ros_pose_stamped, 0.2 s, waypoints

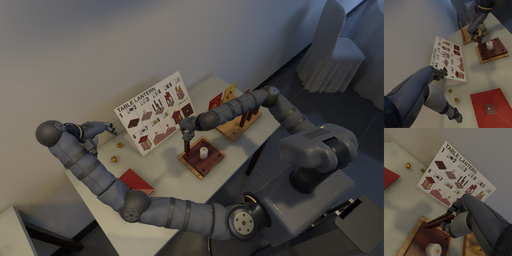R 493 165 1008, 1 2 -100, 98 21 1, 6, tips 16 32 124, 16 61 125, 6 45 63, -10 43 56, -22 42 51. L 540 492 1145, 0 0 -100, -58 82 0, 96, tips 15 12 123, 21 -106 124, 4 -106 125, -13 -107 122, -28 -104 102. Base. Camera 8 435 1795, 52 -32 -79, -53 -85 0
right_pose: {position: {x: 0.4934, y: 0.1654, z: 1.0076}, orientation: {x: -0.627, y: -0.779, z: -0.009, w: 0.002}}
right_gripper: {position: 0.0062}
right_thumb: {thumb_x: 0.0158, thumb_y: 0.0315, thumb_z: 0.1240}
right_index: {index_x: 0.0162, index_y: 0.0606, index_z: 0.1252}
right_middle: {middle_x: 0.0063, middle_y: 0.0450, middle_z: 0.0627}
right_ring: {ring_x: -0.0104, ring_y: 0.0431, ring_z: 0.0558}
right_little: {little_x: -0.0222, little_y: 0.0420, little_z: 0.0505}
left_pose: {position: {x: 0.5398, y: 0.4919, z: 1.1454}, orientation: {x: -0.302, y: 0.953, z: -0.003, w: 0.000}}
left_gripper: {position: 0.0960}
left_thumb: {thumb_x: 0.0151, thumb_y: 0.0120, thumb_z: 0.1231}
left_index: {index_x: 0.0211, index_y: -0.1057, index_z: 0.1242}
left_middle: {middle_x: 0.0040, middle_y: -0.1062, middle_z: 0.1253}
left_ring: {ring_x: -0.0125, ring_y: -0.1069, ring_z: 0.1215}
left_little: {little_x: -0.0281, little_y: -0.1044, little_z: 0.1022}
base: {forward: 0.0000, left: 0.0000, turn_left: 0.000}

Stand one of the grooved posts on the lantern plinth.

right_pose: {position: {x: 0.4936, y: 0.1664, z: 1.0034}, orientation: {x: -0.627, y: -0.779, z: -0.013, w: 0.002}}
right_gripper: {position: 0.0000}
right_thumb: {thumb_x: 0.0162, thumb_y: 0.0406, thumb_z: 0.1210}
right_index: {index_x: 0.0172, index_y: 0.0510, index_z: 0.1222}
right_middle: {middle_x: 0.0062, middle_y: 0.0445, middle_z: 0.0631}
right_ring: {ring_x: -0.0105, ring_y: 0.0433, ring_z: 0.0557}
right_little: {little_x: -0.0219, little_y: 0.0420, little_z: 0.0503}
left_pose: {position: {x: 0.5400, y: 0.4903, z: 1.1459}, orientation: {x: -0.302, y: 0.953, z: -0.002, w: 0.000}}
base: {forward: -0.0001, left: 0.0000, turn_left: 0.000}
